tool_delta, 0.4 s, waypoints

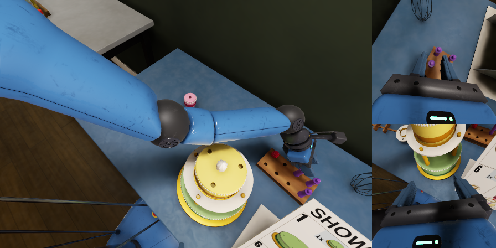R 31 480 -48, 9 71 70, 99 0 -14, 94. L 384 560 173, 58 74 -34, -50 0 -86, 37. Base. Camera 669, -2 86 52, 100 2 0

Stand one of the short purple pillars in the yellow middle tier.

R500500500 L473498531501501500500 B500500500
